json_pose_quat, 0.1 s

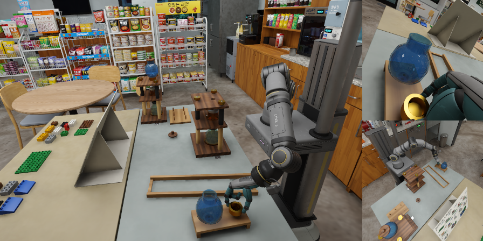R 408 433 58, 19 24 -95, 79 -62 0, 23, tips 13 15 104, 13 63 105, 5 37 58. Base. Camera 602 885 615, -7 -89 -46, -99 11 -5
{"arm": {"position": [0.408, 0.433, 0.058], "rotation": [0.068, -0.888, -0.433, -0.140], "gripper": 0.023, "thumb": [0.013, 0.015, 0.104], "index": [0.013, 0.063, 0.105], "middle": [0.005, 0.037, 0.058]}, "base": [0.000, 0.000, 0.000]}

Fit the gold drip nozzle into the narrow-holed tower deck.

{"arm": {"position": [0.407, 0.423, 0.100], "rotation": [0.068, -0.886, -0.437, -0.139], "gripper": 0.008, "thumb": [0.014, 0.025, 0.102], "index": [0.014, 0.052, 0.103], "middle": [0.005, 0.037, 0.055]}}
